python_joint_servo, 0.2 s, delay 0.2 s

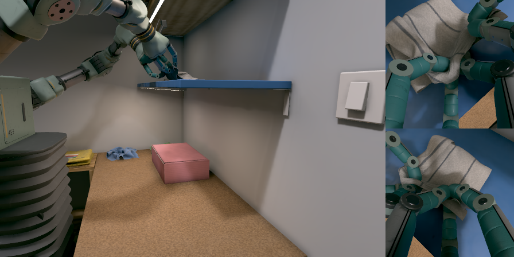R joints 132 20 -105 86 -86 49 -47, 602 53 457, 58 57 -59, 40 -82 -41, 0, tips 0 -7 148, 6 2 149, -9 5 149. L joints 119 39 -82 95 -109 84 -58, 585 112 435, 58 -42 -70, -22 -91 36, 2, tips 0 11 140, 9 -3 140, -7 -1 139. Torso joints 289. Base. Camera 470 -852 385, 23 96 -17, 97 -23 1
right.servo_j([2.297, 0.351, -1.839, 1.506, -1.497, 0.863, -0.814])
right.gripper.move(0.000)
right.move_thumb(0.000, -0.007, 0.148)
right.move_index(0.006, 0.002, 0.149)
right.move_middle(-0.009, 0.005, 0.149)
left.servo_j([2.077, 0.677, -1.438, 1.660, -1.898, 1.475, -1.004])
left.gripper.move(0.002)
left.move_thumb(0.000, 0.011, 0.140)
left.move_index(0.009, -0.003, 0.140)
left.move_middle(-0.007, -0.001, 0.139)
torso.move(0.289)
base.move(0.000, 0.000, 0.000)

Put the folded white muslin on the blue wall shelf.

right.servo_j([2.292, 0.357, -1.847, 1.524, -1.513, 0.848, -0.791])
right.gripper.move(0.037)
right.move_thumb(0.000, 0.020, 0.130)
right.move_index(-0.026, -0.016, 0.120)
right.move_middle(0.026, -0.015, 0.120)
left.servo_j([2.081, 0.690, -1.437, 1.674, -1.897, 1.480, -1.003])
left.gripper.move(0.000)
left.move_thumb(0.000, -0.003, 0.135)
left.move_index(-0.009, 0.005, 0.129)
left.move_middle(0.009, 0.005, 0.129)
